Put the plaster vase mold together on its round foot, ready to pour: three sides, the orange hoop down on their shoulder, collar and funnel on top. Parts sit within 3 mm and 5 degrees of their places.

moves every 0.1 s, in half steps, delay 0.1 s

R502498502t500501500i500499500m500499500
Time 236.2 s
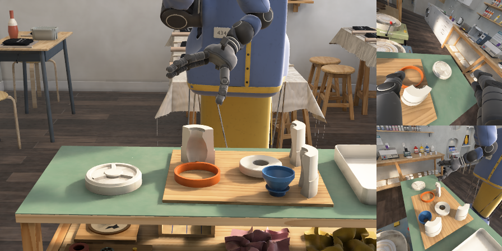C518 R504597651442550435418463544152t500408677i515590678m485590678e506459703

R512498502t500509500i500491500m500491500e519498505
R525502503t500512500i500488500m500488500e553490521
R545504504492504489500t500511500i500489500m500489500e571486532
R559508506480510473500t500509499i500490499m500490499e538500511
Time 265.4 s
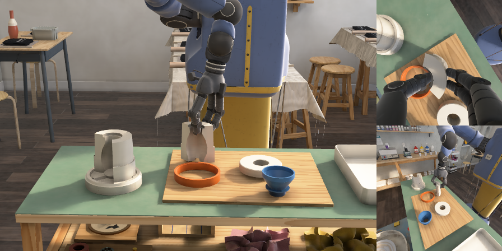C518 R509628644481598497559514579028t500474676i515523678m485525678e438495687

R472400488500474500500e475442548
R457410480502456500500e463448554
R445426471500446500500e453460555
R443440470500442500500e451472551
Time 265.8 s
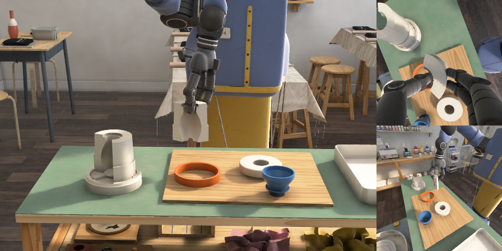C518 R502609641482598492540514591028t500474676i515523678m485525678e432483697

R443452470500440502500e450482547
R443458472500440502500e448488546
R444464474500438500500e446492546
R444468474500438500500e446496544
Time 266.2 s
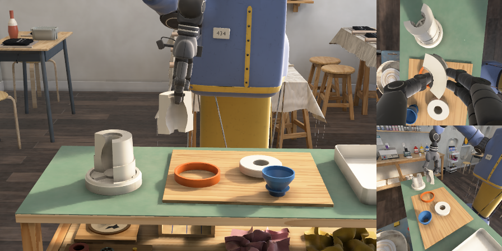C518 R489600634487598486498514599028t500474676i515523678m485525678e422479708

R441472472498438500500e447502542
R445474471498440500500e449506540
R446476473498438500500e448514536
R446476473500438500500e439538527
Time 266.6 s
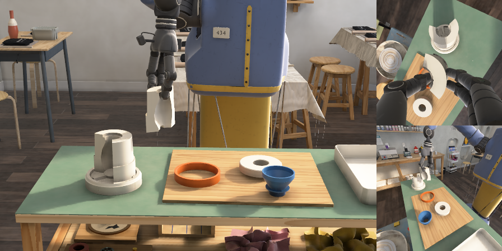C518 R478596628493598482460514591028t500474676i515523678m485525678e411478717

R443476472500438500500e443540524
R443480472498440500500e457526524
R445478471498438500500e458528520
R446476473498438500500e459538512
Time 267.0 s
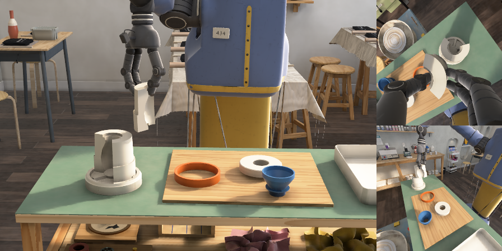C518 R465592621503598481421514560028t500474676i515523678m485525678e400483723

R441476470498440500500e471528510
R439476468498440500500e487510508
R439476466500440500500e492516497
R434478465498440500500e492524489
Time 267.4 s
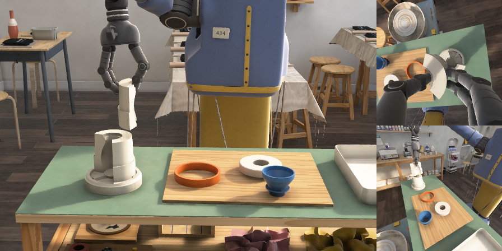C518 R452588614511598484403514520028t500474676i515523678m485525678e394487726

R426490462498442500500e501518482
R420502461498444502500
R424528462498454502500
R431556469498468502500
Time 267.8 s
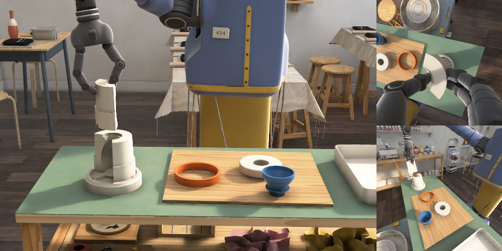C518 R436588606517598489403514479028t500474676i515523678m485525678e394490723

R453588484498484500500
R480608499498494500500
R504606512
R516590516
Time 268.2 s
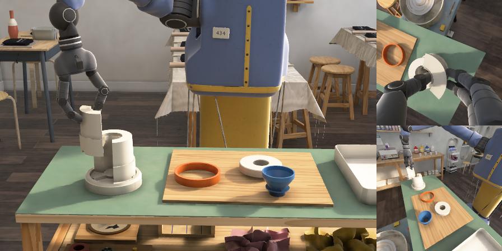C518 R427608602518598491406514468028t500474676i515523678m485525678e393498718

R518562514
R512536510
R507512505
R505502505
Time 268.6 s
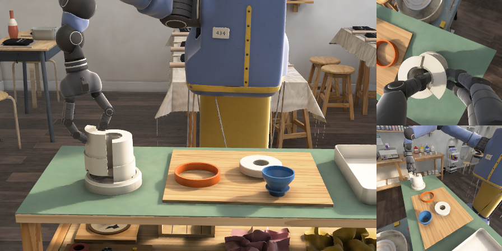C518 R430620604517598491406514469028t500474676i515523678m485525678e390506717

hold
hold
R509498507498500500500
R514500510
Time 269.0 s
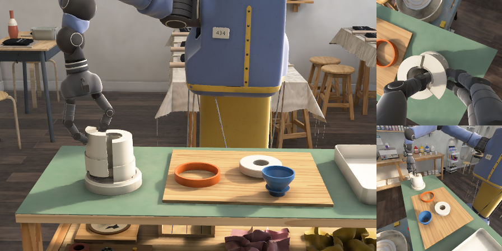C518 R430621605517598491406514469028t500474676i515523678m485525678e389507717

R516502514496500503500
R516502512496502503500
R514504510
R509506507
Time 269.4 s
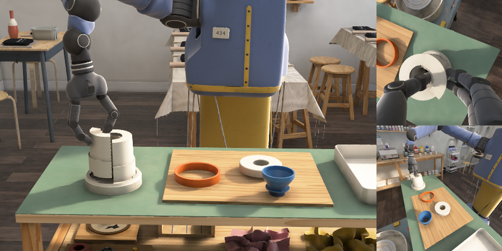C518 R433623607516598489406512469028t500474676i515523678m485525678e388507719

R505510505
R503510504e501508494
R502508502e501506496
R504504501
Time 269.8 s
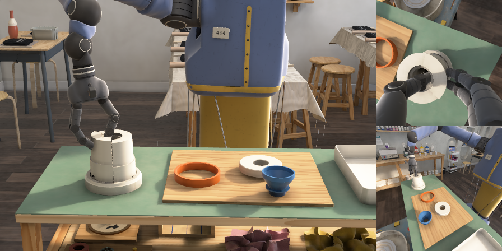C518 R433626607516598489406512469028t500474676i515523678m485525678e388508718

R503504504
hold
R502498502
hold
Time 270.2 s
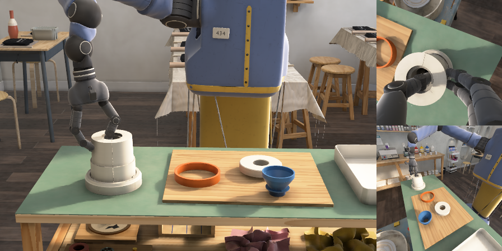C518 R434627607516598489406512469028t500474676i515523678m485525678e388509718

R502496502
hold
R502498502t500517494i500485495m500487496
Rt500506499i500495499m500496499
R502496502t500499500i500501500m500501500
Rt500498500i500502500m500502500
R502494502t500497500i500503500m500503500
R502484502t500496500i500504500m500504500
R502472502t500488500i500513500m500511500
R502462502t500491500i500511499m500509500
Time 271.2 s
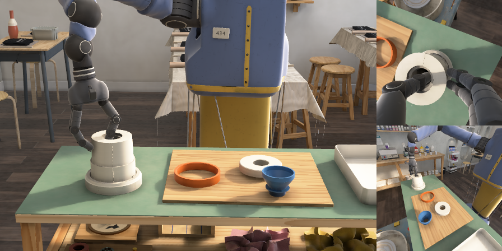C518 R434626607516598488406512469035t500470677i515527679m485528678e388508718

R502462502
R502476502
R502488502i500501500m500501500
R502496502
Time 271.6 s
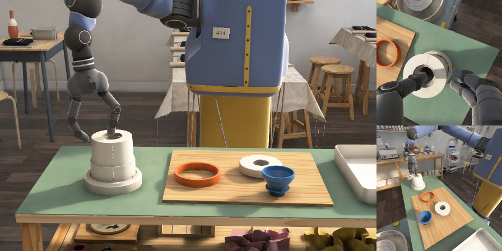C518 R434620607516598488406512469053t500461677i515537678m485537678e388506719

hold
R504494501t500496500i500504500m500505500
R504482501t500487500i500513500m500513500
R508464503498500500500t500480500i500521500m500521500
R533444507496500501500t500475500i500526500m500526500
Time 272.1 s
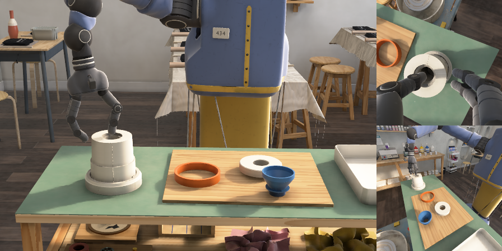C518 R434619607516598488406512469062t500457677i515541678m485541678e388505720

R564436511494498501500t500474500i500526500m500526500
R597448515492498501500t500472500i500525500m500526500e516474498
R620470517490498501500t500477500i500520500m500520500e522480487
R632490518490498501500
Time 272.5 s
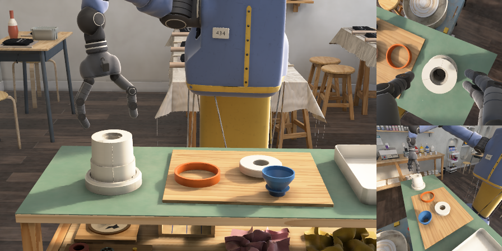C518 R445608609516597484406510468124t500426677i515572679m485572679e390499722

R632502518488498502500t500494500i500509500m500509500
R630512520488500502500t500497500i500505500m500505500
R630522522486498500500e531506461
R624540521486498500500e534514455
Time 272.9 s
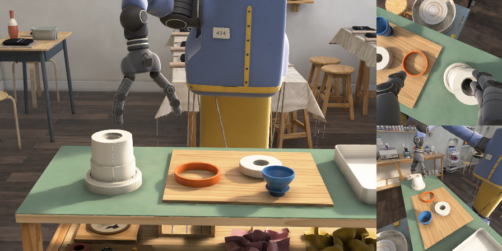C518 R472608613514596476406505467152t500411677i515588678m485588678e396497716

R616558518486498500500e539526446
R599582516488498500500e536540442
R579600513488498500500
R552606509490498501500
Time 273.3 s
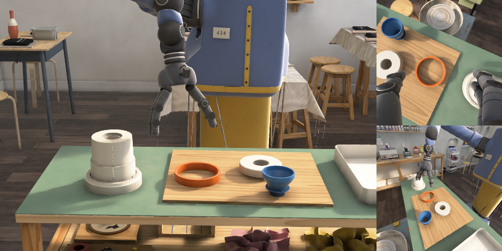C518 R496620616513594468406501465152t500409677i515589678m485589678e405500705

R531600506492498501500
R515576504494500499500
R505548503496500499500e498536486
R501520504
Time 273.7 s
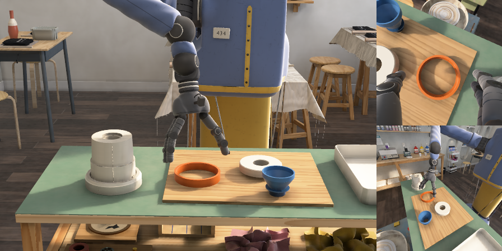C518 R504641617513592463406499465152t500409677i515588678m485589678e409512696

hold
hold
hold
hold
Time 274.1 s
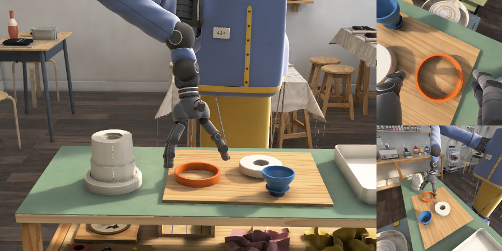C518 R504643617513592462406499465152t500409677i515588678m485589678e409513695

hold
R500498500
hold
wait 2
R502508500498502500500t500504500i500495500m500496500
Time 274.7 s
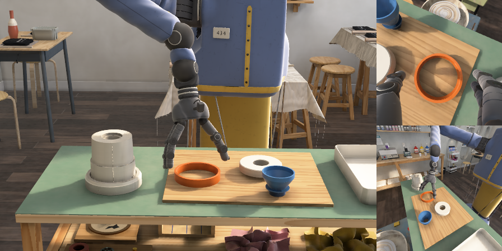C518 R504644617513592462407499465152t500409677i515588678m485589678e409513695

R504522497
R503532495498504500500t500504500m500496500
R501530496t500503499i500496499m500496499
R502524500t500503500i500496500
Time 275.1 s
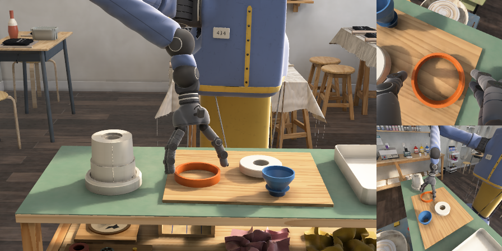C518 R504649616512591461406498467147t500414677i515583678m485584679e410516694

R502514502t500503500i500496500m500496500
R502506502t500503500i500495500m500495500
Rt500503500m500495500
Rt500503500i500496500m500495500
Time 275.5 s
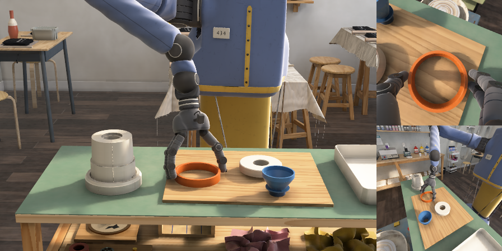C518 R504652616512591461406498467137t500418677i515577678m485578678e410519693

Rt500503500i500496500m500495500
Rt500503500i500496500m500495500
Rt500499500i500496500m500501500
Rt500501500i500499500m500499500
Rt500509502i500496501m500494501
Rt500517503i500490502m500487502
Rt500521503i500485502m500484502
R502496502
R502484502t500521502i500484501m500483502
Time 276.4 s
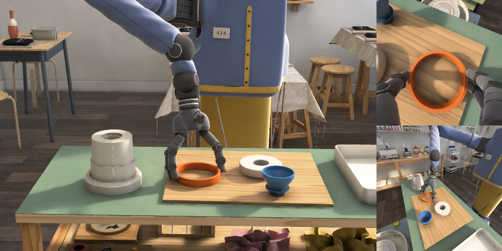C518 R504652616512591461406498467128t500422677i515572678m485573678e410519693

R502468502
R500438502502502502500e500462514
R496412503502504502500e499446522
R488390502500508502500e493438533
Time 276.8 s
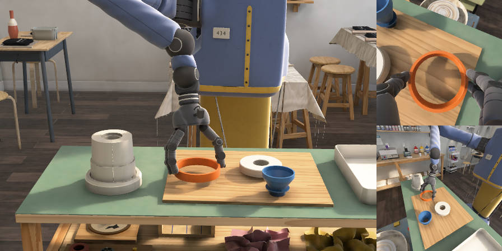C518 R504646616512591461406498467128t500422677i515572678m485573678e410515694

R474384502500510500500e484438543
R453388499500512500500
R433400497502514500500
R412422494502516502500
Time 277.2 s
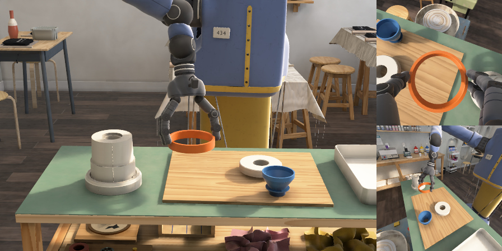C518 R498623616510591460404498473128t500422677i515572678m485573678e406502703

R398440492500516502500e450484560
R390464493500514502500e448498558
R382478493500514500500e445510556
R382488493500514500500e447518552
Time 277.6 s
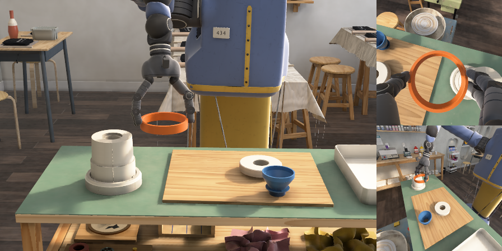C518 R477611614505591460401498484128t500422677i515572678m485573678e395498716

R382494495500514502500e450522547
R394502495500512502500e455530539
R412508494500508502500e450552531
R441514498e462552517
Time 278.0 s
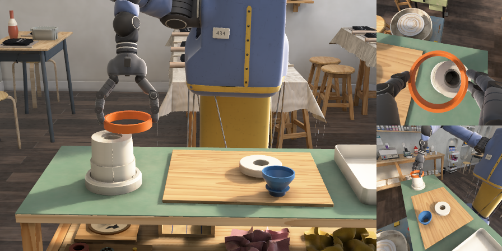C518 R452610612502592460400499493128t500422677i515572678m485573678e384502727

R468516501500504502500
R490508499
R500500502
hold
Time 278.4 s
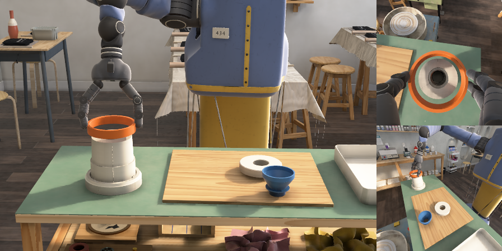C518 R443614611500592460400498496128t500422677i515572678m485573678e380508729

hold
hold
hold
R504496501
hold
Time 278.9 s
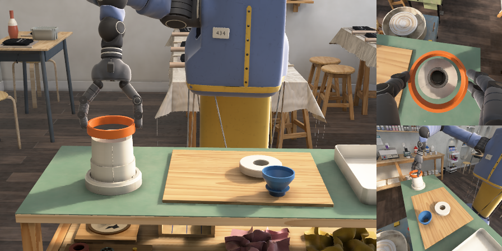C518 R443614612500592460400498496128t500422677i515572678m485573678e379508729

hold
hold
R502506502
R502516502498500498500
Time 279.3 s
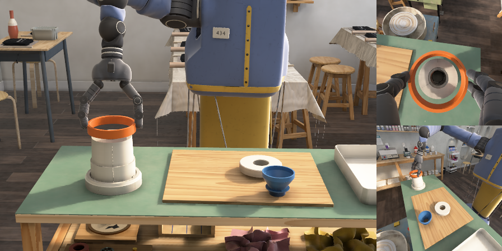C518 R443614611500592460400498496128t500422677i515572678m485573678e380508729

R502524502
R502528502
R504538501
R502546502
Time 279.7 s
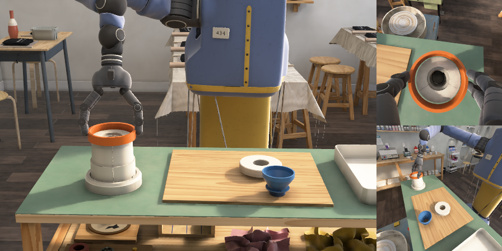C518 R443620611501591459400499496128t500422677i515572678m485573678e379511728

R502548502
R502548502
R502540502e491544491
R502528502e487544496
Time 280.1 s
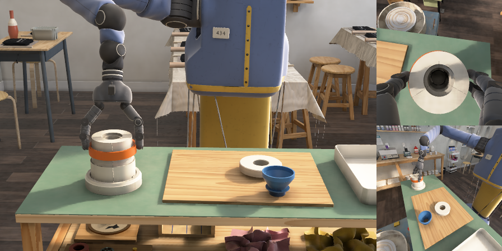C518 R443631611501591460400499496128t500422677i515572678m485573678e378517726

R503518504e492532497
R502512502
hold
hold
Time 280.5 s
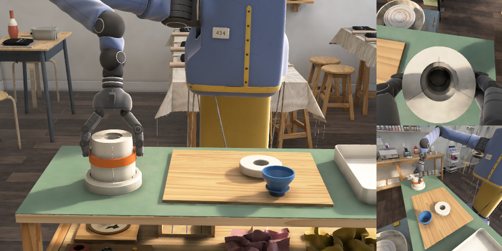C518 R443635611501591459400499496128t500422677i515572678m485573678e377522725

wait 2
Rt500510502i500492501m500491501
R502496502t500501500i500500501m500500501
Rt500499500i500502500m500502500
R502492502t500498500i500503500m500503500
R503482504t500496500i500503500m500503500
R504464501t500493500i500509500m500508500
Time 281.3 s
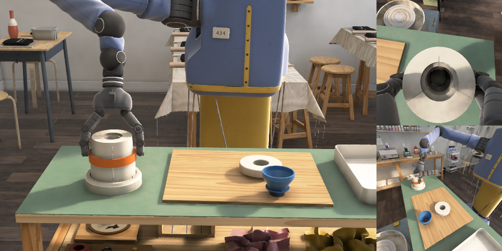C518 R443634611500591459400499496133t500420677i515575678m485576678e377522725

R504432501t500493500i500510500m500508500
R508402501500498500500t500496500i500507500m500506500
R527388506500496500500e510450513
R550388509498494500500e521444503
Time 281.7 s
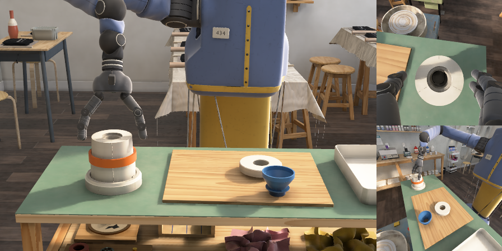C518 R444619611501591459400499495150t500413677i515585678m485585678e377517728

R585418514498492500500
R614458518500492500500
R628500520498490500500
R626524521498490500500e541498446
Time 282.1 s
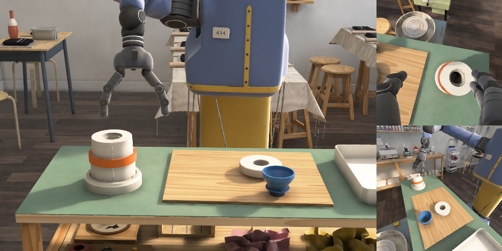C518 R463606615504591458401499490150t500413677i515585678m485585678e382508725

R624540523498488498500t500501500e542504443
R622544523496488499500e544512441
R623550525496488499500e544520439
R622550523495488497500e552522436
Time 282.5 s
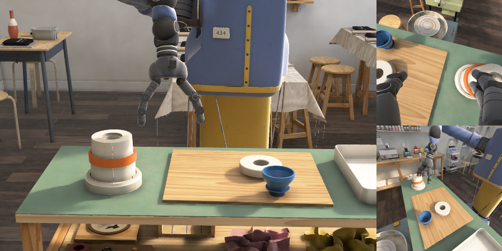C518 R488615619507590456402499482149t500414677i515585678m485585678e393507713

R622550523495486497500e557522435
R620548521496486499500
R620550523496488499500
R622548523496490499500
